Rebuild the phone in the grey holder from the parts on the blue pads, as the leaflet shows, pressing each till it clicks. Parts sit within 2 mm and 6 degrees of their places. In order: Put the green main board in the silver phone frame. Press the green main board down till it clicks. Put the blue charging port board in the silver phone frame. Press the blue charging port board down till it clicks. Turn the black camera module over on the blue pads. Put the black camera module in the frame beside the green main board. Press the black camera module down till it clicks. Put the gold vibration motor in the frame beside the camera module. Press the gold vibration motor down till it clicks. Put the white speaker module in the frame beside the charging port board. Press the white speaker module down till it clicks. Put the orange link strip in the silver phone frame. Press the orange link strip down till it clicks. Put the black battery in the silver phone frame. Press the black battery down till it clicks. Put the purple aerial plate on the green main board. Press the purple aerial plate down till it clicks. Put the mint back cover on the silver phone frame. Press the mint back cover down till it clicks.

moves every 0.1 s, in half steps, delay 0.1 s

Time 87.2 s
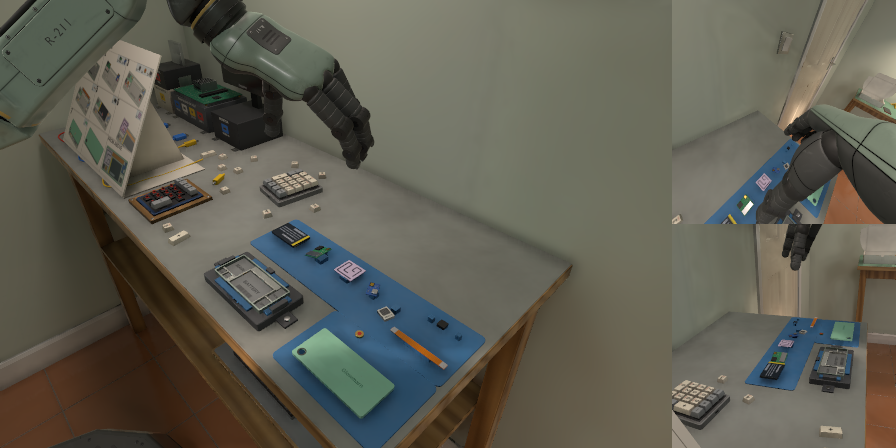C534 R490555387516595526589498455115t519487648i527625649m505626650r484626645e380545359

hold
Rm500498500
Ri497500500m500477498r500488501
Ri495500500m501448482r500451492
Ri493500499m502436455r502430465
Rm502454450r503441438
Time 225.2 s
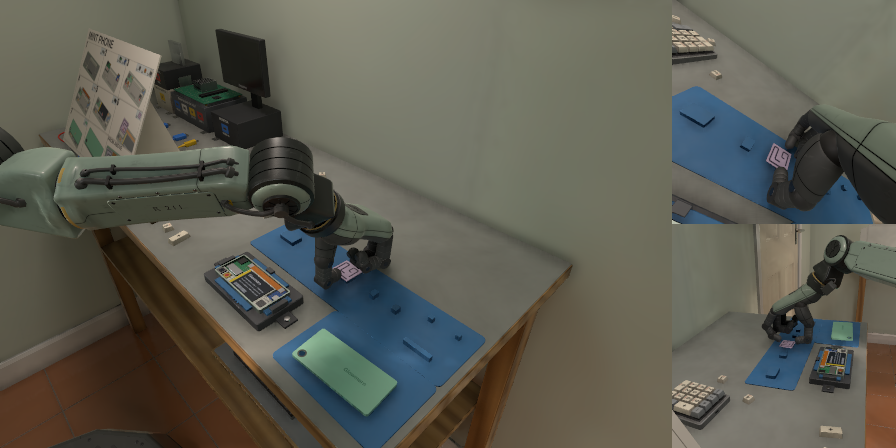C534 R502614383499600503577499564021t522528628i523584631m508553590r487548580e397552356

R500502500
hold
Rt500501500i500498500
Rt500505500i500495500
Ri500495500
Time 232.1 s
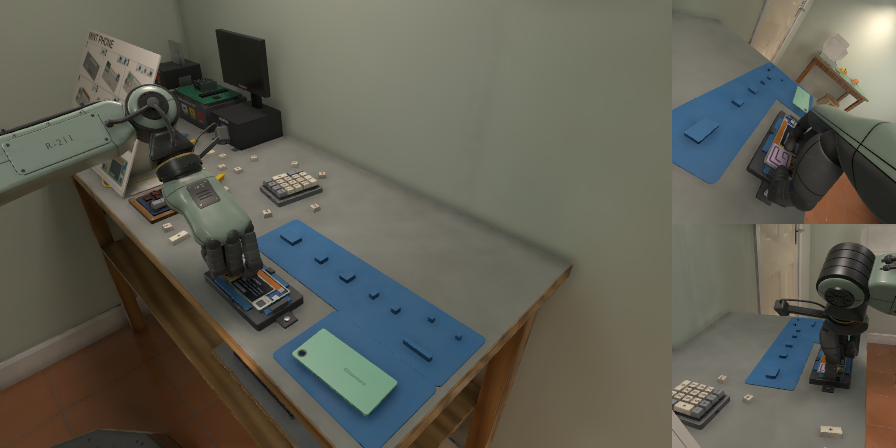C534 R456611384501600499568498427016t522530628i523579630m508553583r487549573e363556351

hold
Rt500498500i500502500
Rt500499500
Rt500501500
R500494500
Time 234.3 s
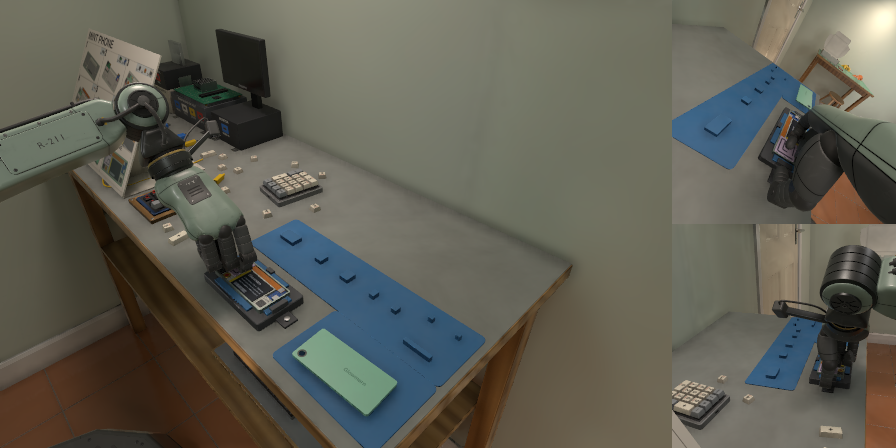C534 R453612389506600504568499426018t522529628i523582628m508553589r487548580e362556349

R498536501
R497540503i499503505
R496542505i498504507
R496542505502498507500i498505509
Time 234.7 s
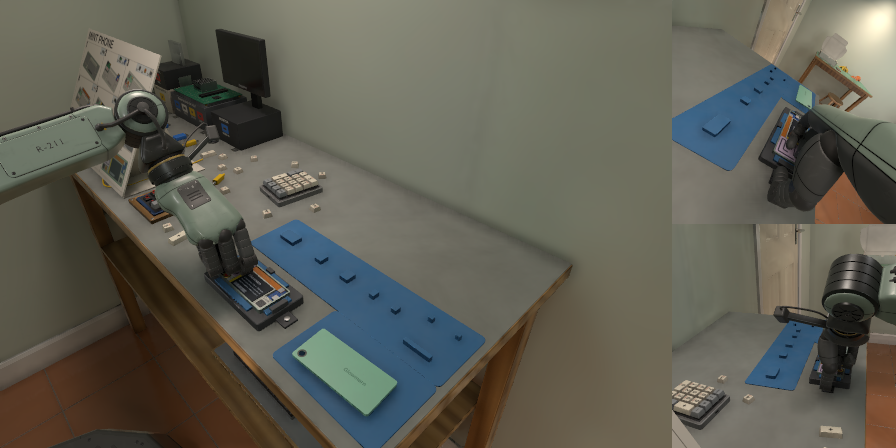C534 R454613389509600503567497426018t522529629i524581624m508553589r487548580e362555349

Ri498506510
Ri498507511
Ri497508512
R496536505
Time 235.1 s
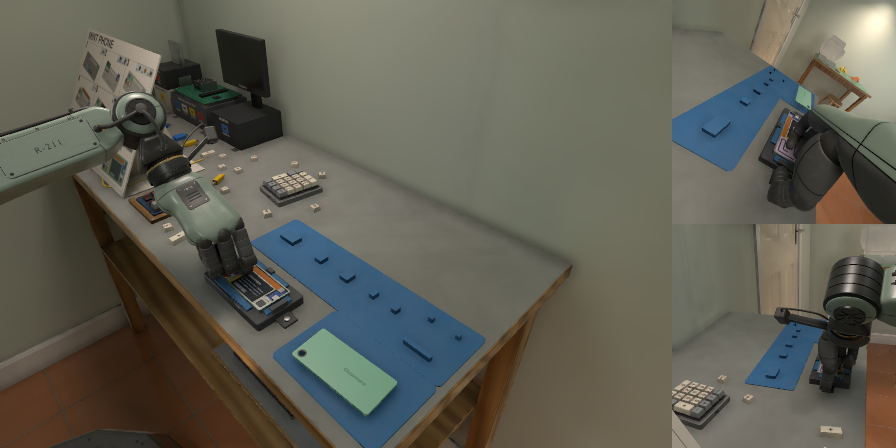C534 R454613389510599503567496426018t522529629i524581626m508553589r487548580e361556349

R496512505i497508512
R498486501t500498500i497510511
R507472490501498504500t500494500i498514507
R521464473499500496500t499491504i497519506
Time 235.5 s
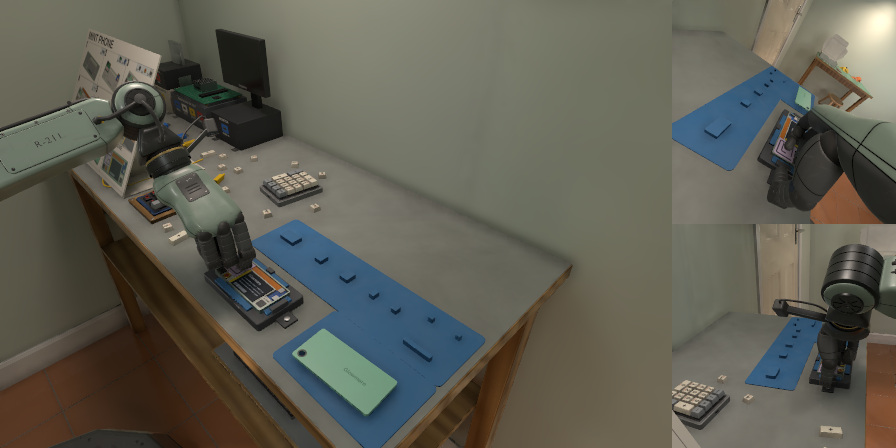C534 R454609389507600504568498427022t522528629i521586636m508553589r487548580e361556349

R541462445499500489500i499507500
R557468425495496488500i500498497
R559478426494480492500i501494496
R554488437493464496500i501496498
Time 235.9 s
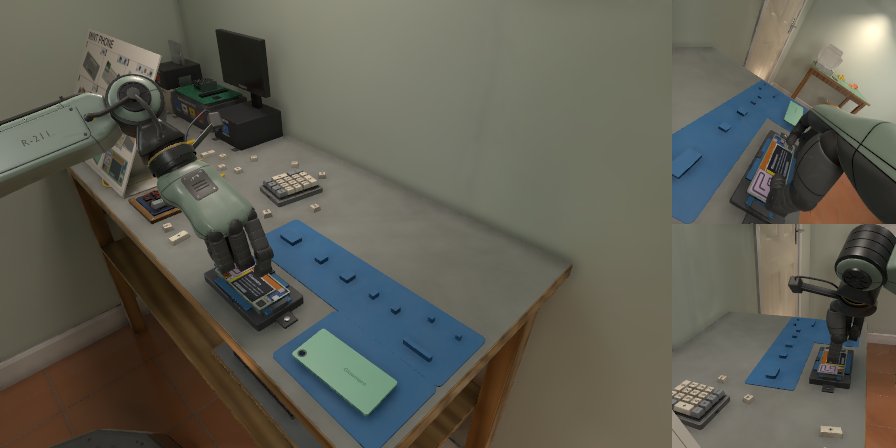C534 R465602374514599502572492431034t521520633i521594635m508553589r487548580e358555349

R545492445493458496500
R537494451493458496500
R533496458493460496500
R532498462492460498500
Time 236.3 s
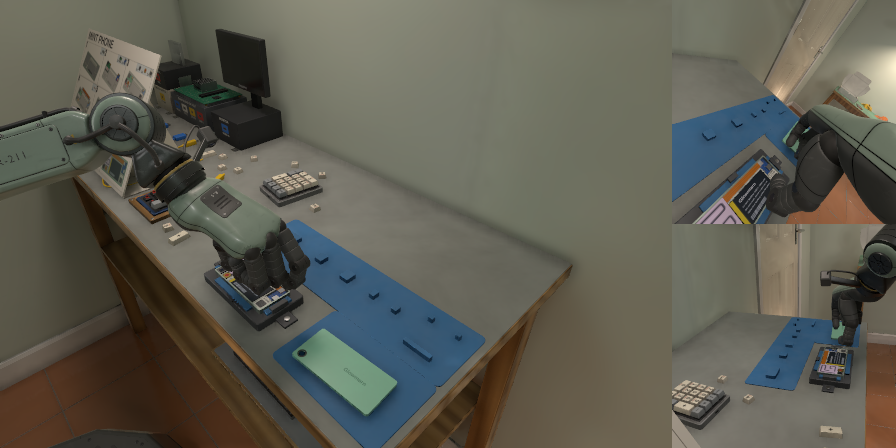C534 R474601363514599502590488458033t521520633i521593635m508553589r487548580e353555352

R532500463492462498500
R529500465495464496500
R527500466495464496500
R526500468493464494500
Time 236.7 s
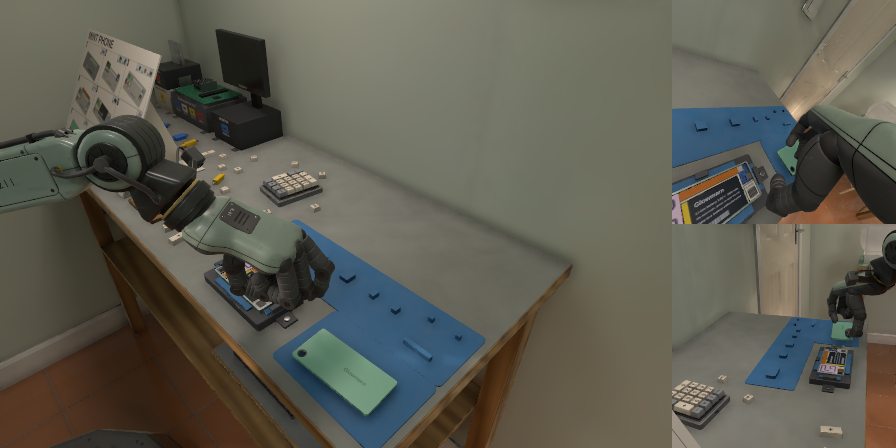C534 R481601356515599502598486485033t521520633i521593635m508553589r487548580e356555355

R526500468492464493500
R524502469492464493500
R524504469490462491500
R521506471487462488500
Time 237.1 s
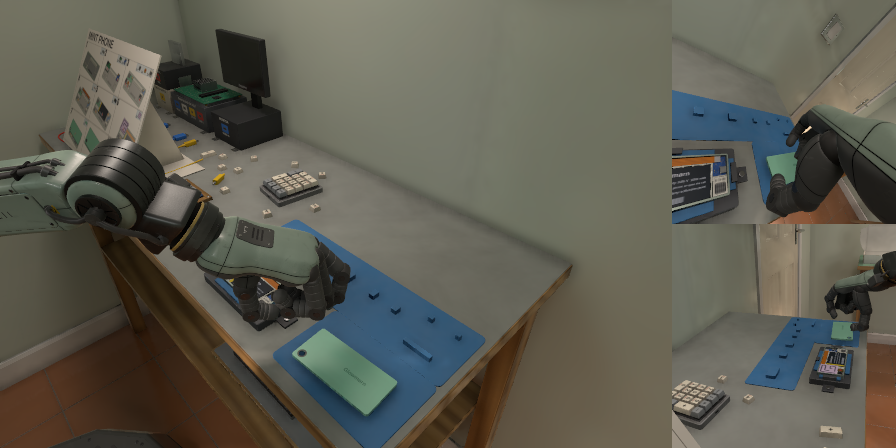C534 R486601349520598500597480514033t521520633i521593635m508553589r487548580e362556357

R521504471487462486500
R521506473486460485500
R520506475484458485500
R517508476481460486500
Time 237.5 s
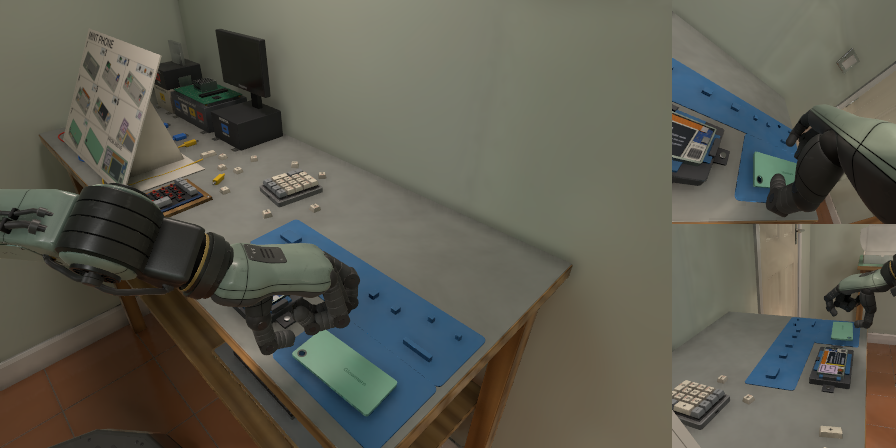C534 R491602343531595498585473545033t521520633i521593635m508553589r487548580e369556355

R514512479483464489500
R510512486486470492500
R505510491491480495500
R504506495494488498500
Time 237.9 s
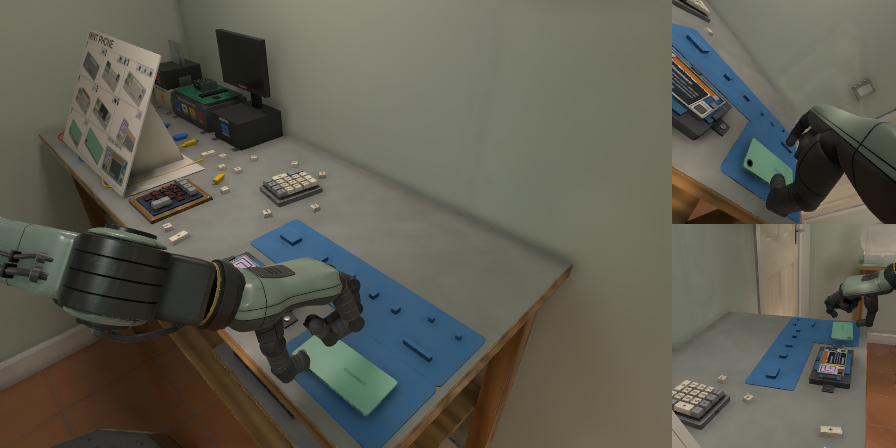C534 R494604339539592496571473565033t521520633i521593635m508553589r487548580e375556353

R501504498496494499500
hold
hold
hold
hold
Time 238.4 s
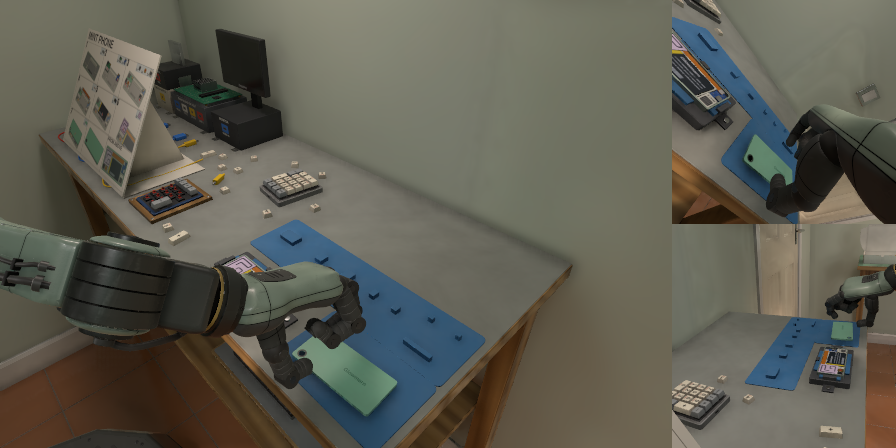C534 R494605339539592495569474568033t521520633i521593635m508553589r487548580e375556352

R508506500502498513500
R517512499505496524500
R520512495506494529500
R518514497506494531500
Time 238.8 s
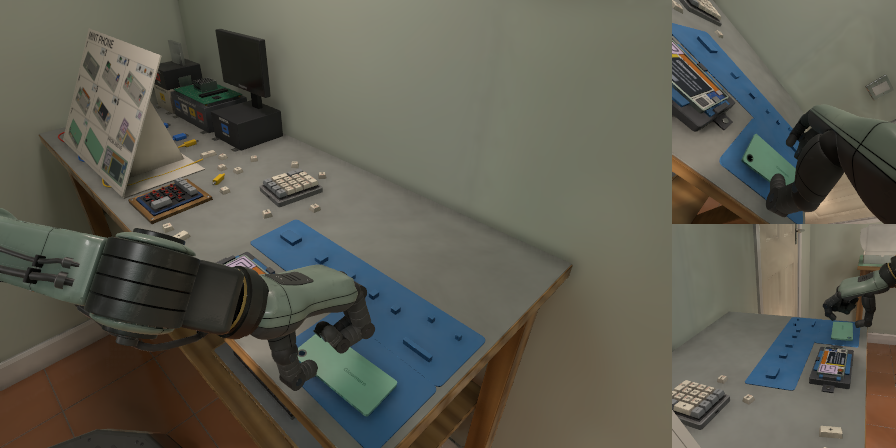C534 R496607339526597499570482569033t521520633i521593635m508553589r487548580e385555348

R515512498506496531500
R511512499506496529500
R511514499506494529500
R509514498507494527500
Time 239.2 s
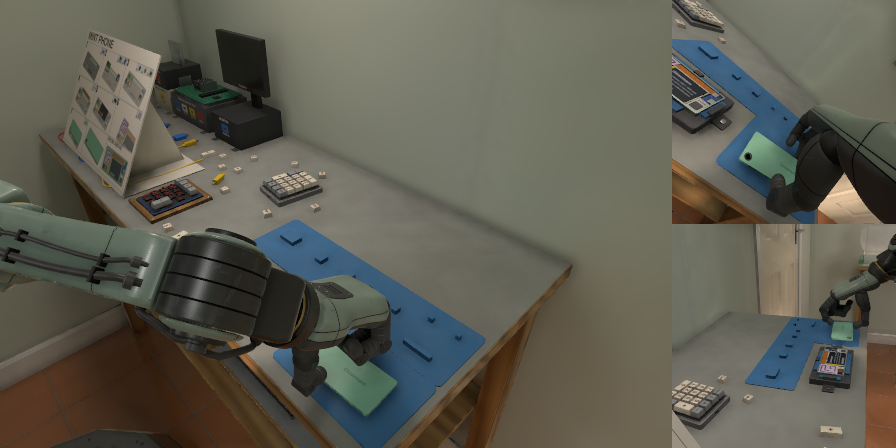C534 R498610339503600504570495571033t521520633i521593635m508553589r487548580e399551343

R504514499503498518500
R500512500
R498510501500500500500
R500506500
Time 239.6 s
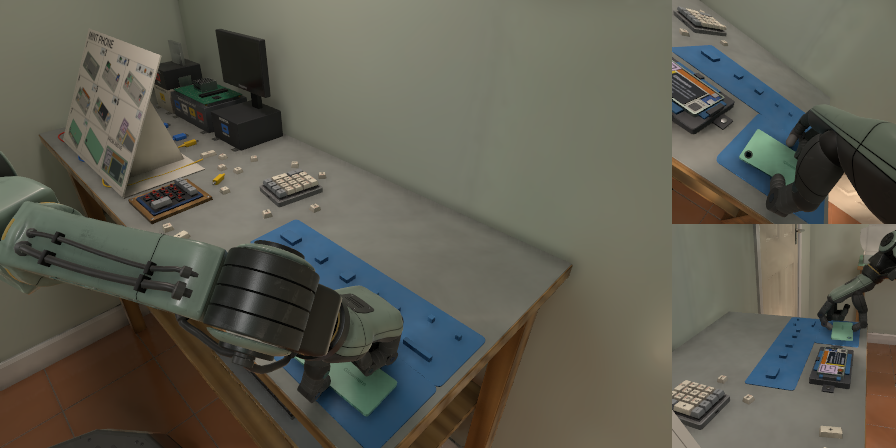C534 R498613338495600505569499572033t521520633i521593635m508553589r487548580e404549341

R500504500
hold
Rt500501500i500499500
Rt499503500i500496499m500500499r500500499
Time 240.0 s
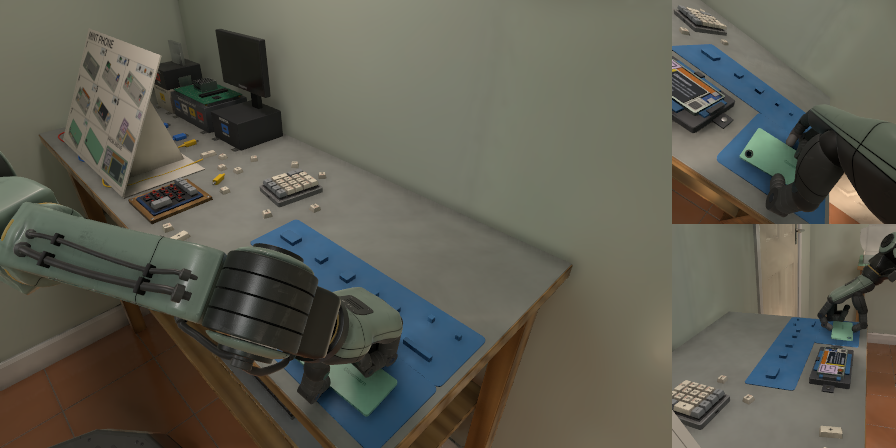C534 R499613338495600505569499572033t522520633i521593635m508553589r487548580e404549341

Rt499504500i500495499m500500496r500500497
R500498500r500500496
R500492500t500504499m500500496
R500488500m500500496r500500497
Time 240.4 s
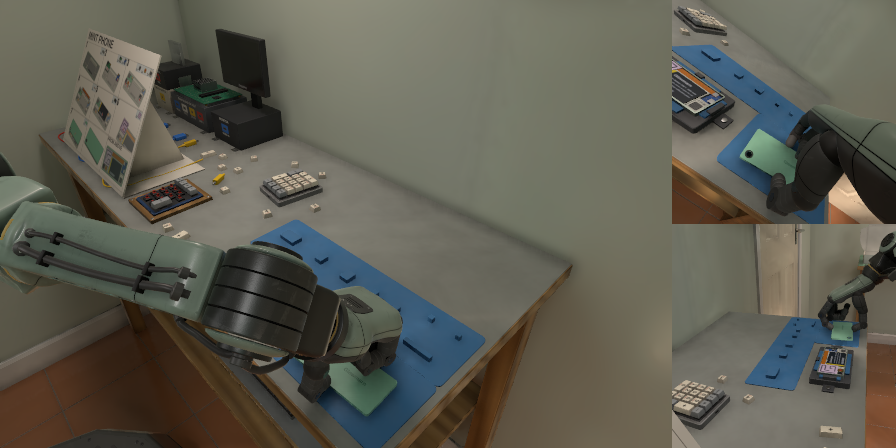C534 R499612338495600505569499572031t521521633i521590634m508553585r487548576e404549341

R500484500t501504499m500500496r500501497
R500482500t501505499i501496499m500500496r500500497
R500486500m500500496r500501497
R500492500t500506499i501495499r500501497
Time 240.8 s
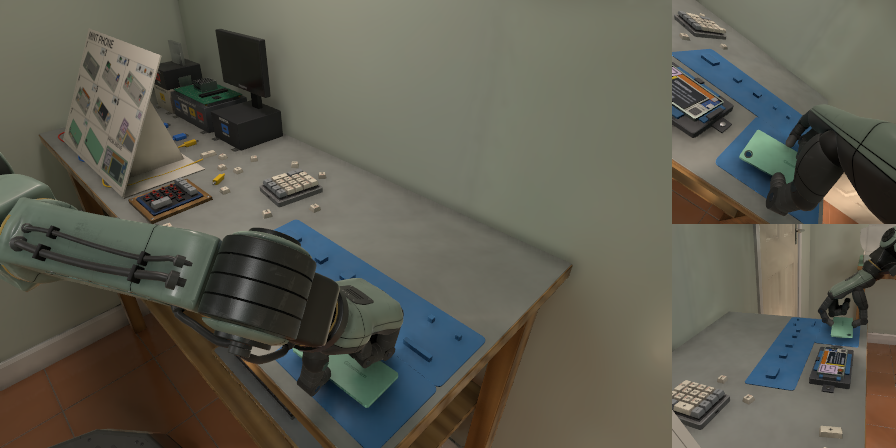C534 R499609338496600505569499572031t522522633i521591635m508553580r487549572e404549341

R500496500m500501497r500501497
Ri500495498r500501497
Rm500501498
hold
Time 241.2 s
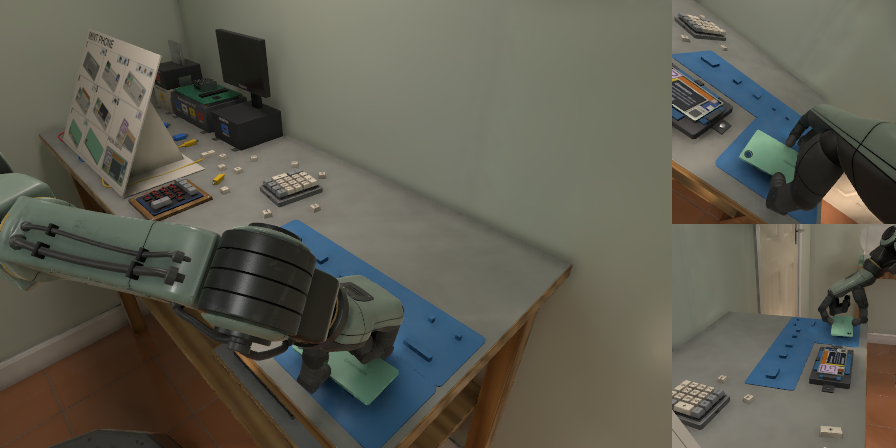C534 R499609338496600505569499572031t521522633i521591634m508554577r487550569e404549341

R500498500m500500499r500501499
R499496502501500498500
R491484510500500492500
R480474519498502485500
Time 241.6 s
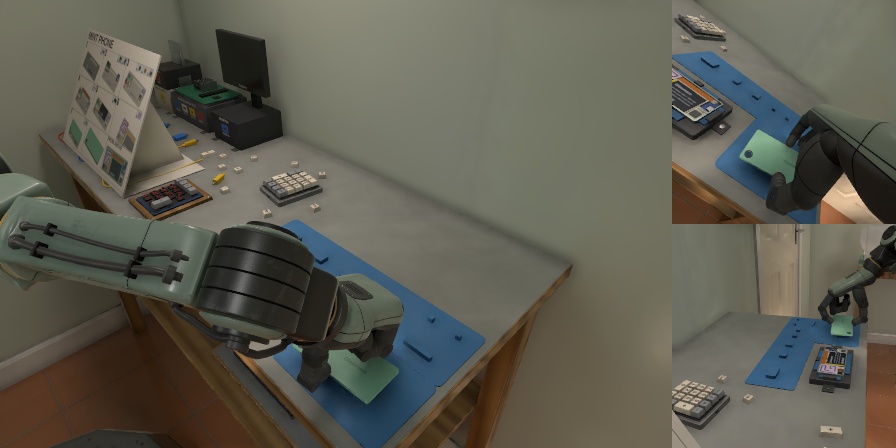C534 R498608339497600506569498572031t521522633i521591634m508554576r487551568e403549341

R471474529497502476500
R462480537496502470500
R452484549495504467500
R446488557496504472500
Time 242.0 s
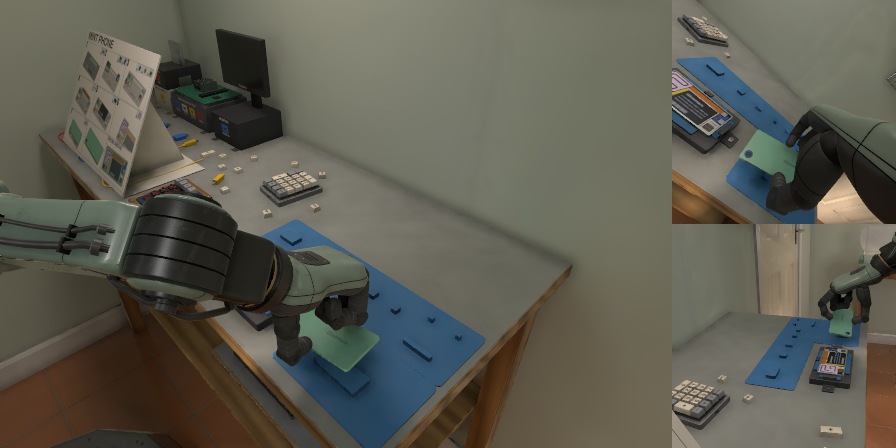C534 R491602347519598502569485571031t521522633i521591634m508554576r487551568e382555350

R439492565497502480500
R435496571500502492500
R437502571503502505500
R442506569504502514500
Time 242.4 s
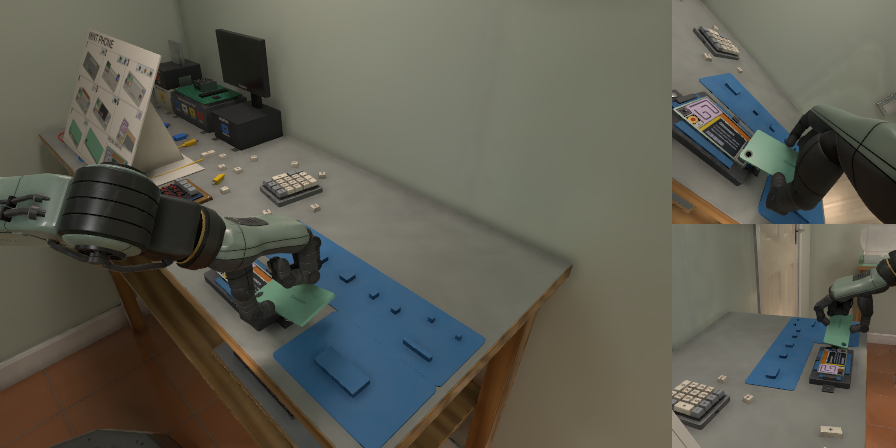C534 R478601362526597501570481569031t521522633i521591634m508554576r487551568e362556357

R455508555508502523500
R464510544510500530500
R475512534511500533500
R481516528511500533500
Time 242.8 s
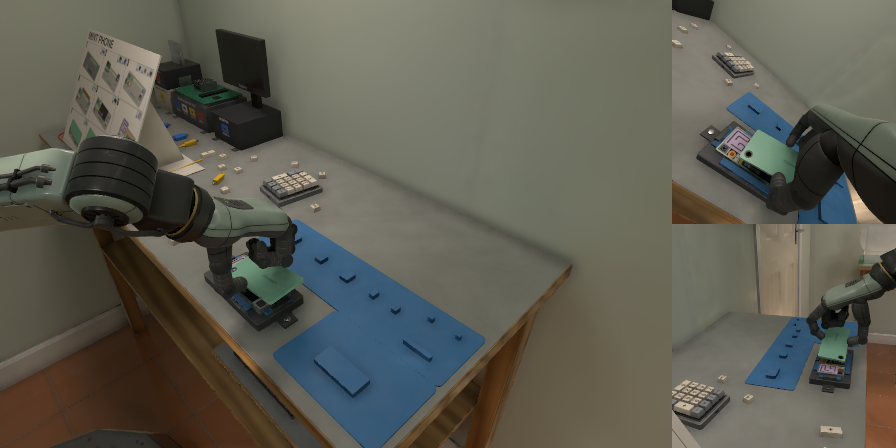C534 R468603372506600506573491568031t521522633i521591634m508554576r487551568e361556356

R488518519510500524500
R490518512506500514500
R494514507
R497508503501500504500
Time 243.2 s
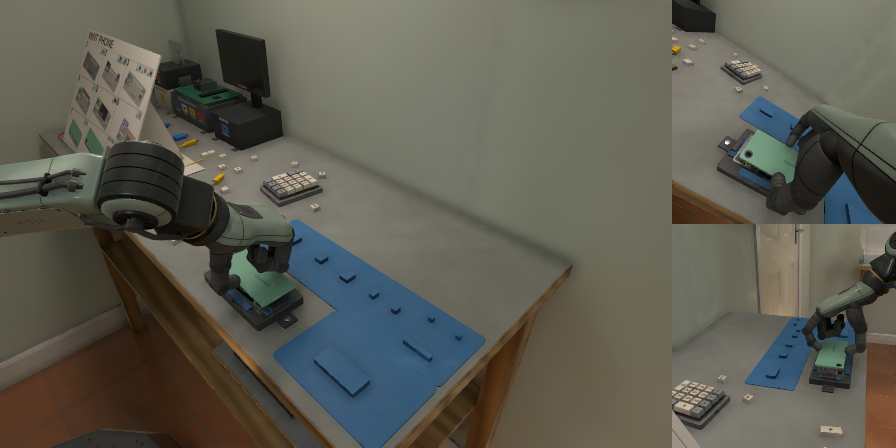C534 R466607376493599511574497567031t521522633i521591634m508554576r487551568e365556356

R498504501
R499502502
hold
hold
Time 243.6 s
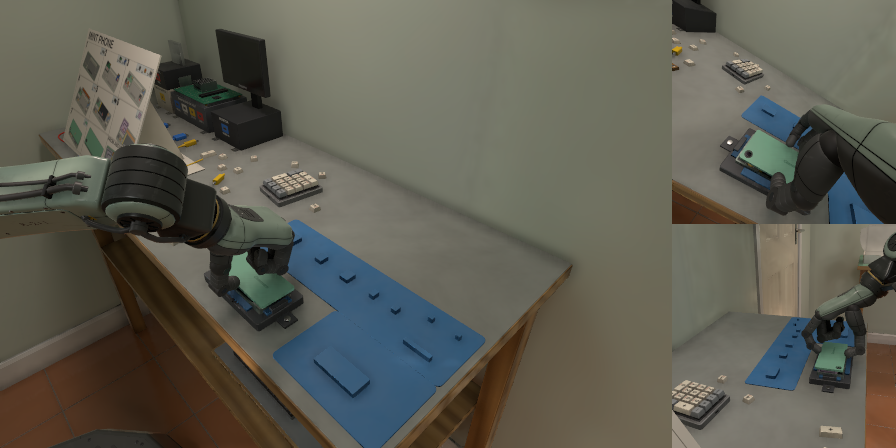C534 R465608376492599511574498567031t521522633i521591634m508554576r487551568e365556356

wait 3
R496502501499498502500
R489504501
R492504500
R498506499
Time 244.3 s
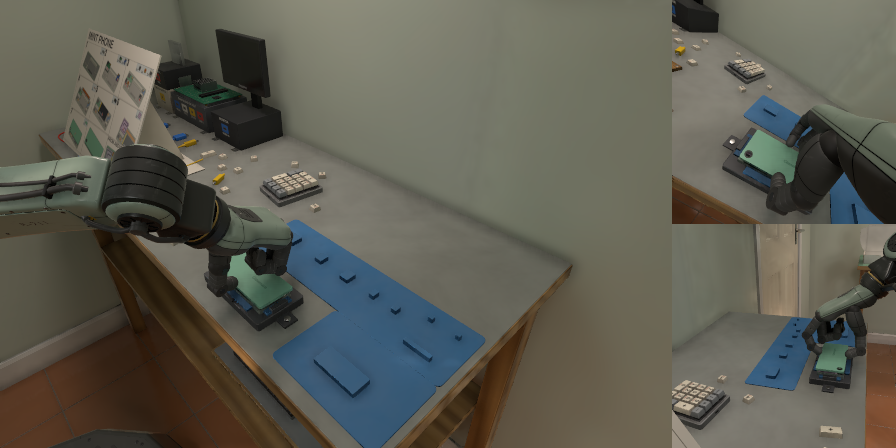C534 R464608376491599511573499568031t521522633i521591634m508554576r487551568e364556356

R502506501
R502504501
R500504500
Rt500504499i500496499
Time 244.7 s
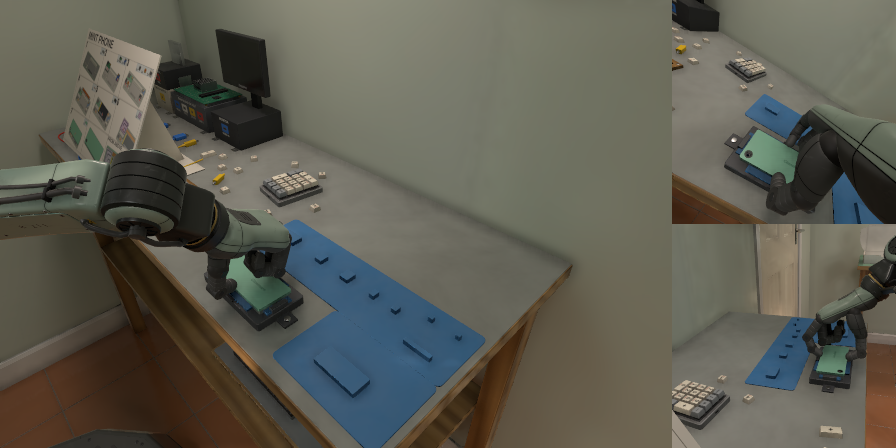C534 R464609376491599511573499568031t521522633i521591634m508554576r487551568e365556356

Rt500502500i500499500
Rt500500501i500500501
Rt500499502i500501502
Rt498498503i499501503
Ri499502503
R500500500t499499502i499502503
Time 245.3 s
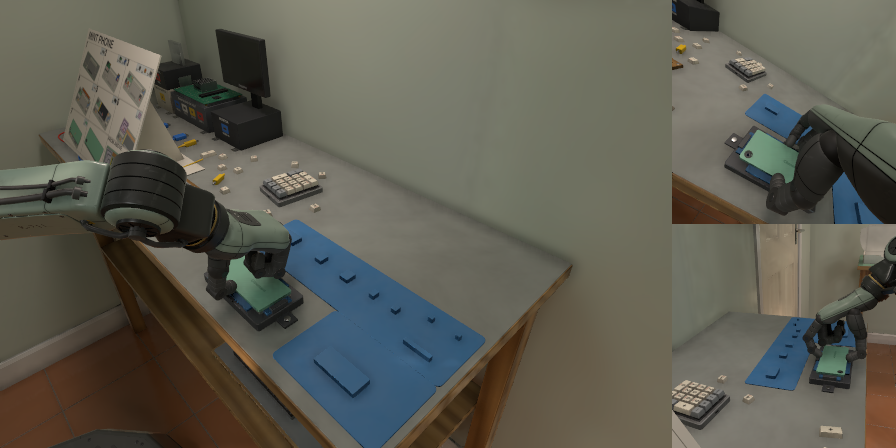C534 R464609376491599511573499568033t520520635i521591636m508554576r487551568e365556356

R500488500
R498478499t501501496i499503500m499499514r500497512
R489484488496500499500t501503496i500501500
R477500479491500495500t500503498i500498499m500500509r500499508
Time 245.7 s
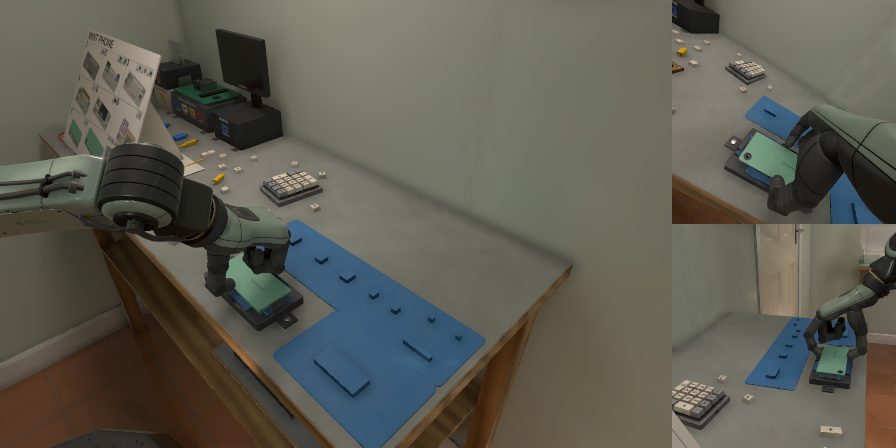C534 R464606376492599511573499568033t521521634i520594638m508552584r487549574e363556356

R477506479492500493500t500500498i500499498m500500503r500500503
R482506484495500496500t501501496i501496492
R492502491i501497493
R497502497498500499500t500500501i500500501
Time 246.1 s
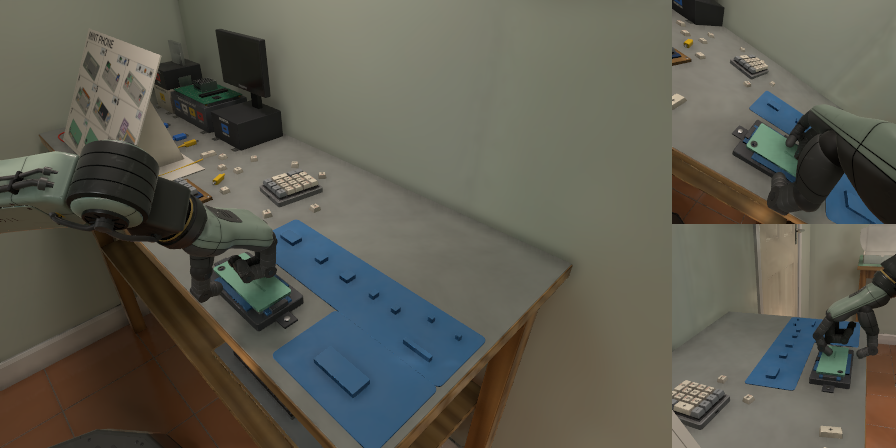C534 R459607372495600506574500568029t521523630i521590633m508552590r487548580e358556357

R499502498t500503500i500498501m500500498r500500498
Rt500500499i500499499m500501500r499500500
Rt500500501i500498498m500500499r500500499
Rt500501500i500498498m500500497r500501498
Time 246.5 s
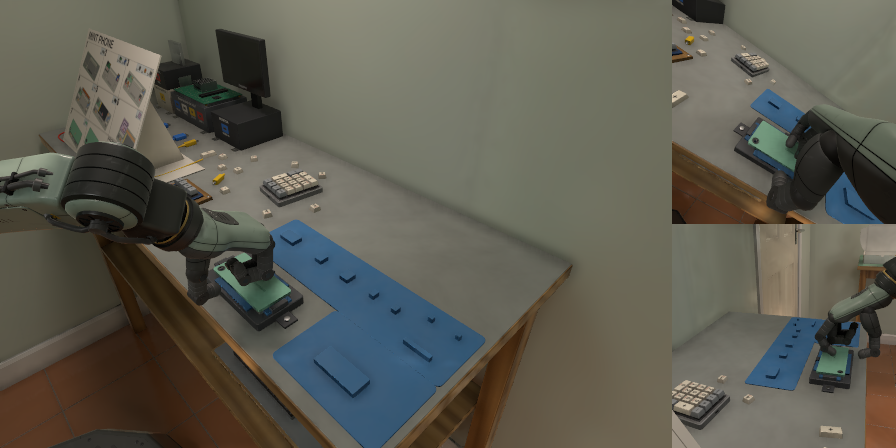C534 R459607371495600505574500568027t521524630i522588632m508553589r486548579e358556357

Rt501504500i501495498r500500496
Ri501496498m500500496
Rt501498499i500503500m500500503r500500503
R500506500t500497499r500500504
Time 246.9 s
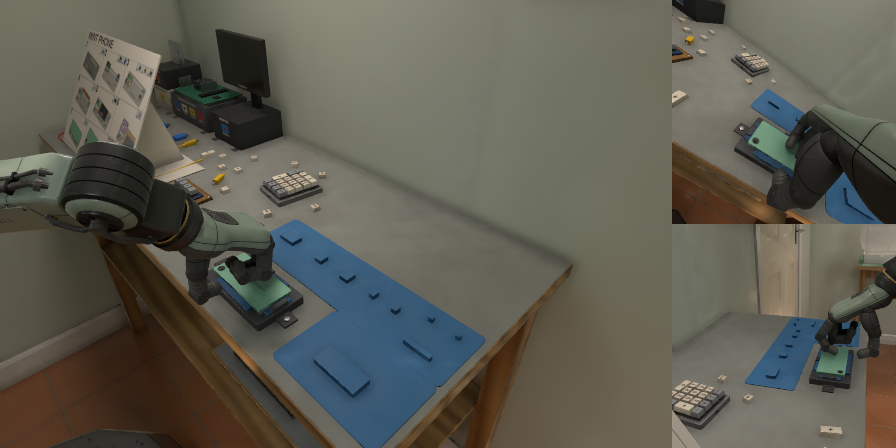C534 R459607371495600505574500568022t522527630i523584630m508552585r486548575e358556357

R500512500
R500514500
R500514500
R500516500
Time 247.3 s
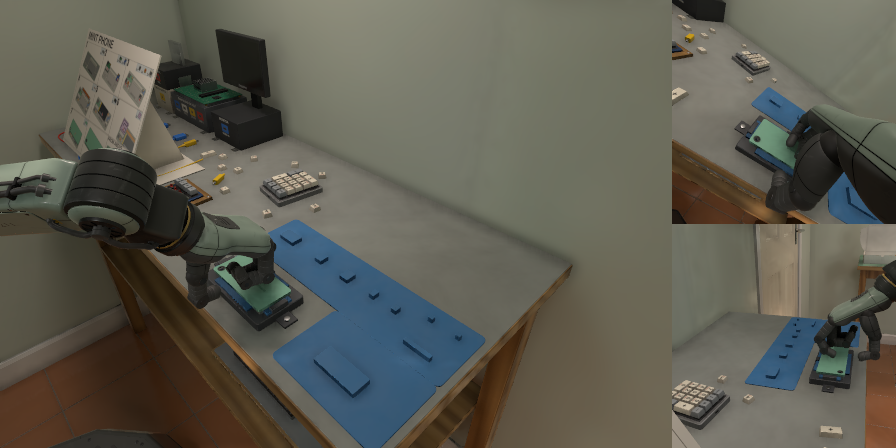C534 R459610371495600505573500568027t522524629i522589630m508552589r486548579e358556357

R498524499
R498534499
R496540499i499502503
R494544498i498503505
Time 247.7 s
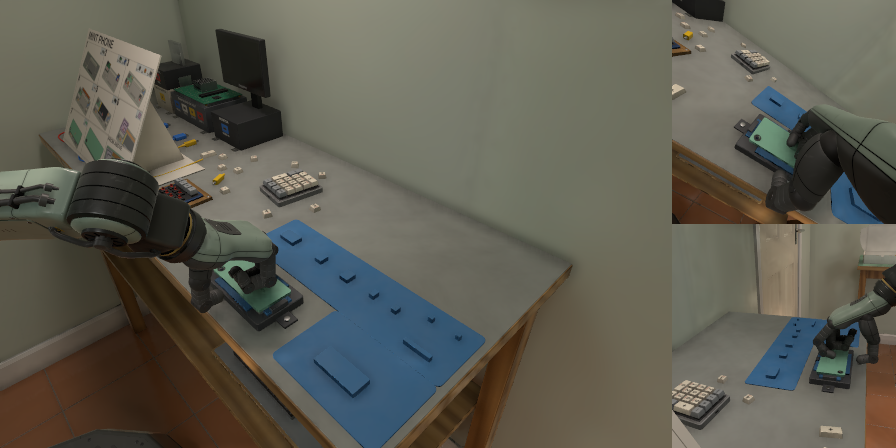C534 R460612372497600507573498568026t522524629i523586625m508552589r486548579e358555357

R492546498i498504507
R491546495i497505509
Ri497506510
Ri497506511
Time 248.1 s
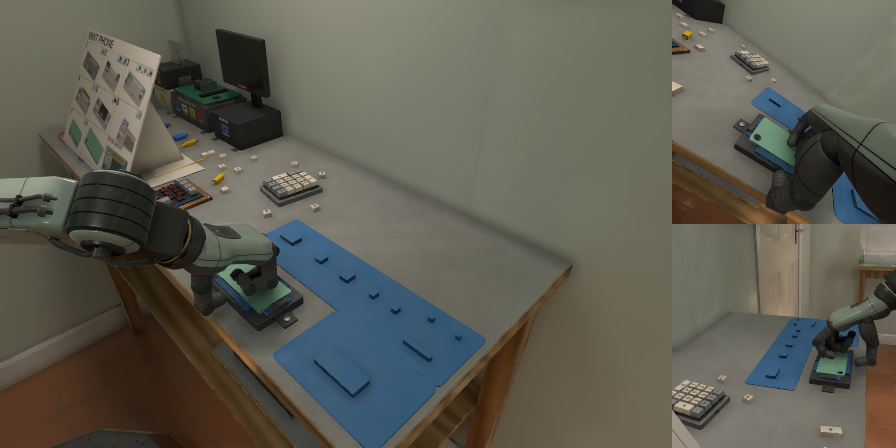C534 R460613372500600509573494568026t522524629i523586624m508552589r486548579e358555357

Ri497507511
R491540495i497508512
R491514495i496509512
R491484495
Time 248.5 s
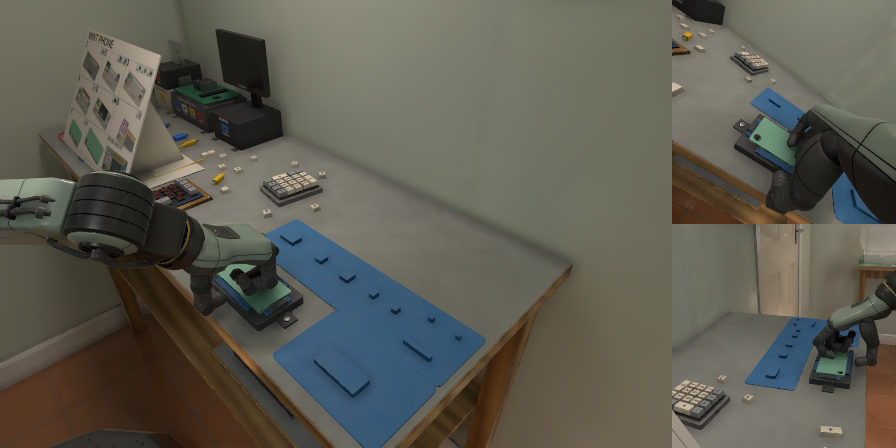C534 R460612372499600509573495568026t522524629i523586626m508552589r486548579e357555357

R495462494491500508500
R501444496493500502500i498506504
R499426496492500498500t499496504
R498420493493500496500t495493510i499502504
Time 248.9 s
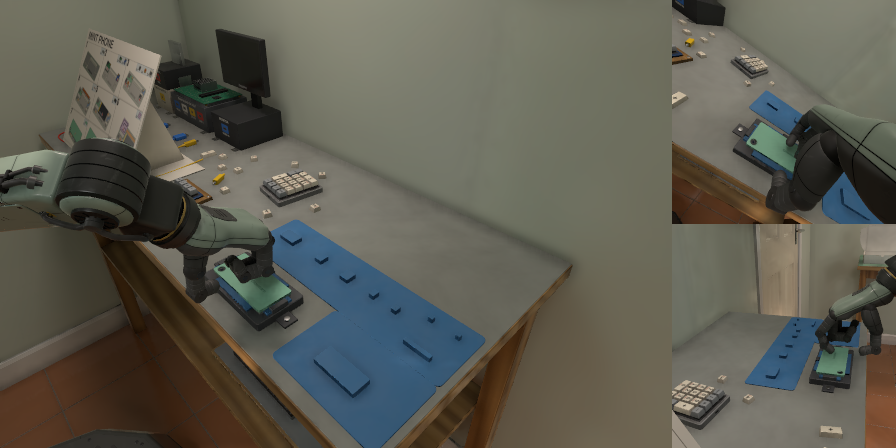C534 R459602371497600505573499568030t522524629i520594637m508552589r486548579e357556357

R498426493495500496500t496491514i499505509
R500440494496500499500t499492514i500504512
R501458496t504493510i500502508
R501474498498498499500t504495505i500503504
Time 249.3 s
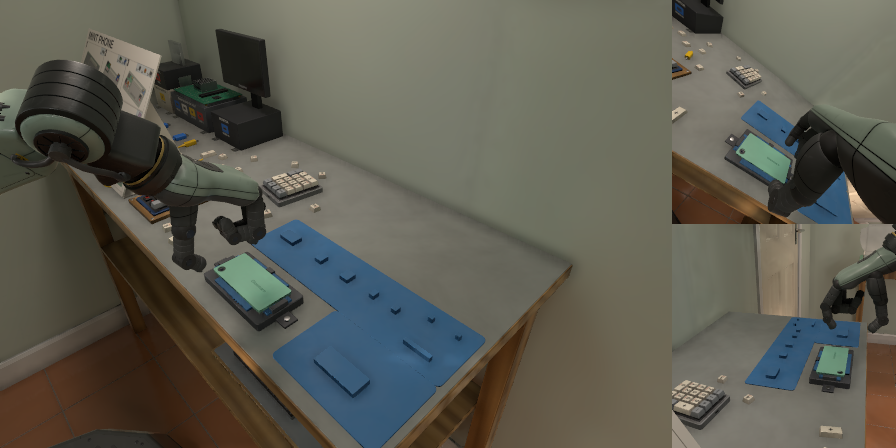C534 R459587369500600501573500568044t519513646i519600648m508552589r486548579e359556357

R500486500
R500492500500500500500
R500496500t499499500
Rt497500500
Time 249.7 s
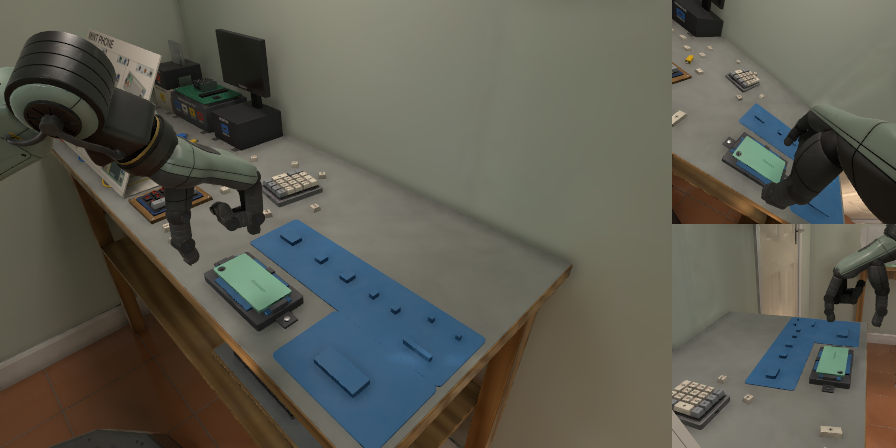C534 R459584369500600500573500568049t522509649i519603650m508552589r486548579e360556357

R500500500
hold
hold
hold
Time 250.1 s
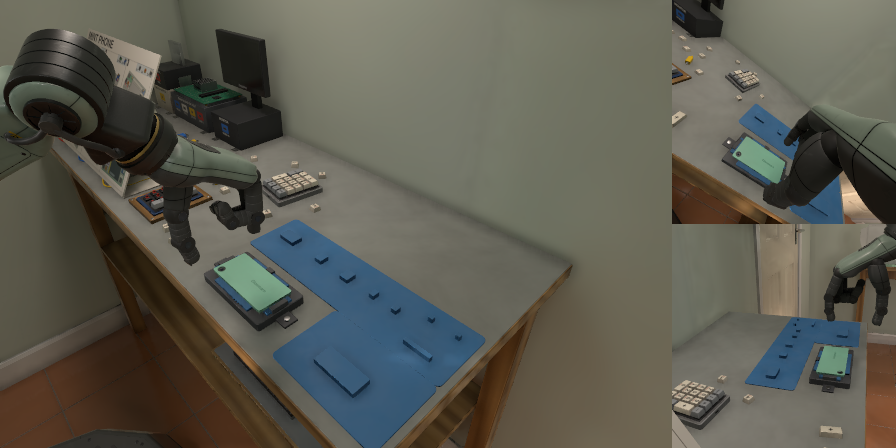C534 R459584369500600500573500568049t519509649i519603650m508552589r486548579e360556357

hold
hold
hold
hold
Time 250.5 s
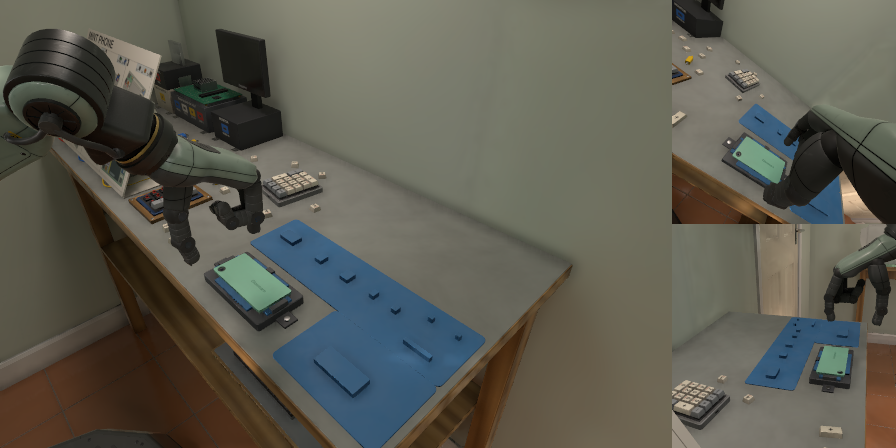C534 R459584369500600500573500568049t519509649i519603650m508552589r486548579e360556357

done
